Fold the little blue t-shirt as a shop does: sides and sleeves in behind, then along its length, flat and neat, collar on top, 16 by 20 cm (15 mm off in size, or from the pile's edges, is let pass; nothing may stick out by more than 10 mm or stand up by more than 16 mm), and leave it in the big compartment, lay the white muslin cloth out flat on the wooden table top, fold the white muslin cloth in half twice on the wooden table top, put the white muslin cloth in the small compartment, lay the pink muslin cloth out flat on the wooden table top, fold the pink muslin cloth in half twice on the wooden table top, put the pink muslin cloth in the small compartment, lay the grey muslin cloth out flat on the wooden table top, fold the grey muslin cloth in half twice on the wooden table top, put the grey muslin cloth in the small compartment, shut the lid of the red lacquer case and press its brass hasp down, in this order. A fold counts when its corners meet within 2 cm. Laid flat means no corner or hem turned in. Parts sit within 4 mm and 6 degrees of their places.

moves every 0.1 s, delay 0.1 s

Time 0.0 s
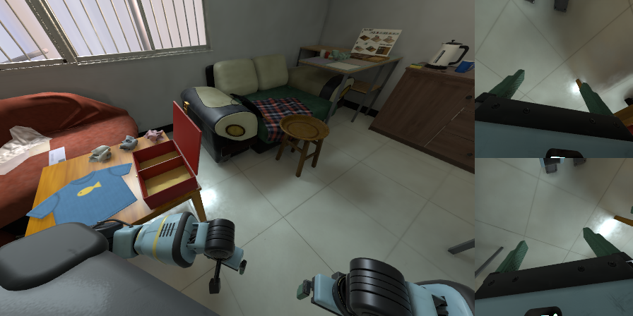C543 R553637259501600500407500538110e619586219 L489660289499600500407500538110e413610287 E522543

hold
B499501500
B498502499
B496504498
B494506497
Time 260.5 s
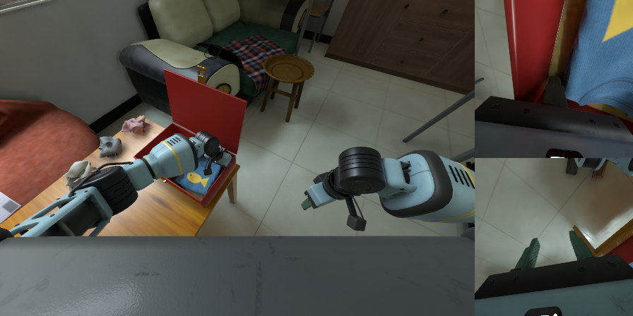C558 R559626284500600500406500467059e630571255 L488669338529596501417524551000e425591282 E500558

hold
hold
L498500501
L497500502
L494500503
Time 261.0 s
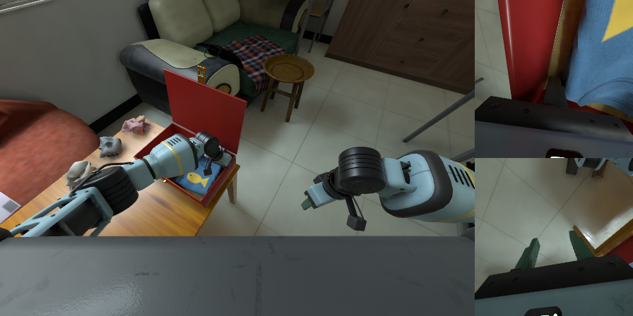C558 R559626284500600500406500467059e630571255 L487669338529596501417524550000e424591282 E500558

L493499504
L494499504
L496500503
hold
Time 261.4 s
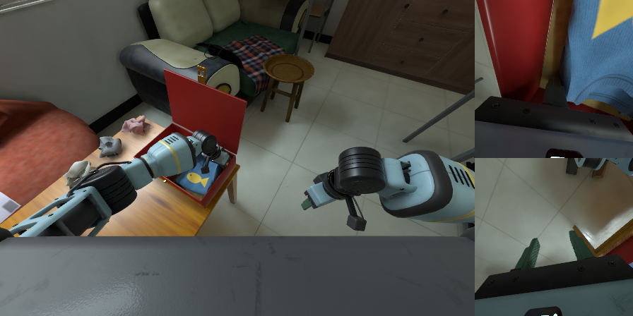C558 R559626284500600500406500467059e630571255 L485669340529596501417524550000e424590282 E500558

hold
hold
L502500499
L503500498
L504499497
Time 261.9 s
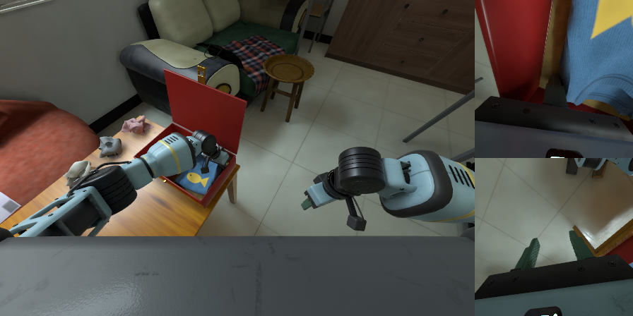C558 R559626284500600500406500467059e630571255 L485669340529596501417524550000e424591282 E500558

L504497497
L502494498
L500491499
L498486499
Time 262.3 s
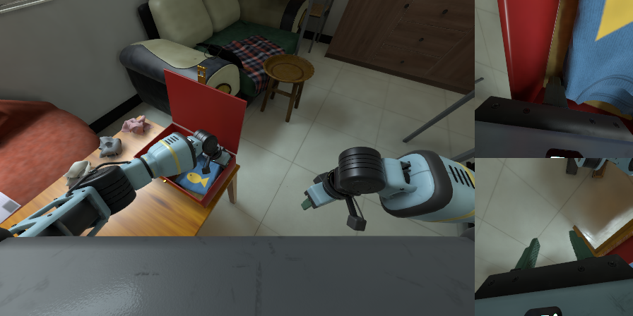C558 R559626284500600500406500467059e630571255 L486666339529596501417524550000e422590282 E500558

L496482498
L495480498
L496479498e486490503
L495479497
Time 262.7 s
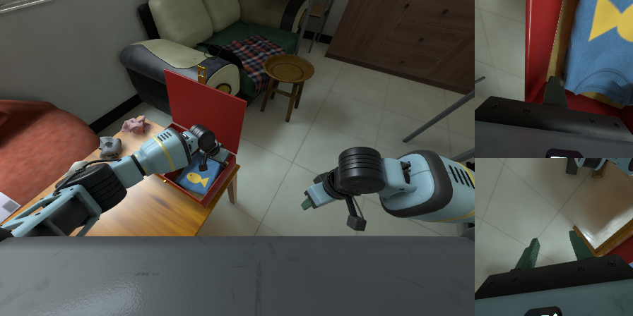C558 R559626284500600500406500467059e630571255 L484658338529596501417524550000e416587283 E500558

L494478497
L494478497
L495479497
L496483497
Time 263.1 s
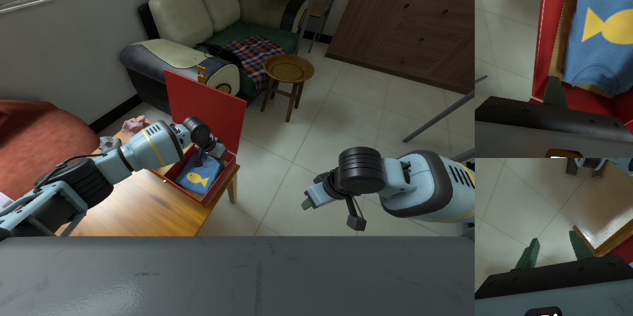C558 R559626284500600500406500467059e630571255 L482648336529596501417524550000e411584283 E500558

L497488498
L498494499
hold
hold
